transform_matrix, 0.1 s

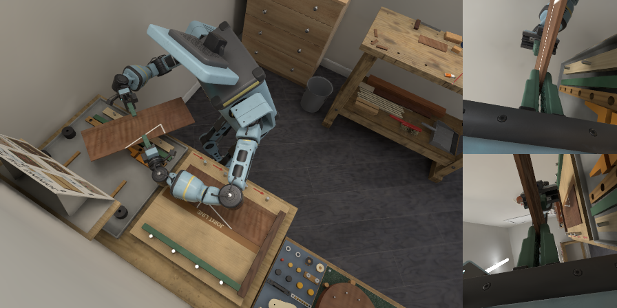R 486 -74 173, 0 100 0, 0 0 -100, 5. L 485 66 172, 0 -100 0, 0 0 -100, 5. Base. Camera 527 778 1267, -29 -38 -88, -88 47 9
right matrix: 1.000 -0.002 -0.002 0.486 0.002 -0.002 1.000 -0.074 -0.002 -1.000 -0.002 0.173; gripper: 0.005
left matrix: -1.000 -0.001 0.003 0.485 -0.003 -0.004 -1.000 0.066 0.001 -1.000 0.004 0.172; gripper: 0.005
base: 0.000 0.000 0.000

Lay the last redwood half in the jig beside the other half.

right gripper: 0.031
left matrix: -1.000 0.000 0.004 0.485 -0.004 -0.004 -1.000 0.066 0.000 -1.000 0.004 0.172; gripper: 0.000
